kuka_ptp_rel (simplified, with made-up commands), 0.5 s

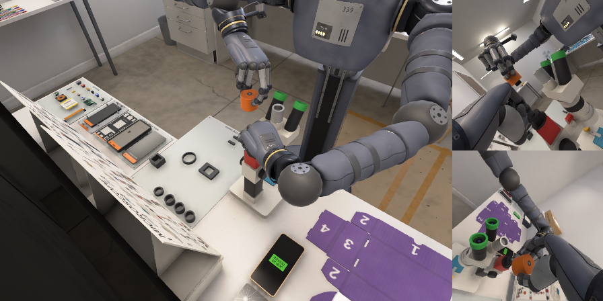R joints 102 45 -86 115 90 -50 -4, 513 -41 360, 30 9 -95, 26 95 17, 35, tips 15 19 124, 24 70 125, 6 70 125, -11 42 56, -22 41 51. L joints 73 15 -63 48 135 -96 -92, 558 4 265, -27 -51 -82, 50 65 -57, 0, tips 21 -44 80, 17 -47 124, 6 -44 74, -10 -40 66, -22 -39 60. Torso joints 742. Base. Camera 942 232 754, -50 -42 -75, -59 80 -5

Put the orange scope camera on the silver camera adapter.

R: PTP_REL {A1 3.26, A2 -5.72, A3 -0.96, A4 5.72, A5 -7.03, A6 -0.27, A7 14.67}
R: GRIP(20.7)
R: SET_thumb({thumb_x -1.0, thumb_y -0.4, thumb_z -0.2})
R: SET_index({index_x 0.0, index_y -1.1, index_z -0.2})
L: PTP_REL {A1 0.07, A2 -0.35, A3 -0.09, A4 -0.53, A5 -0.09, A6 -0.07, A7 -0.15}
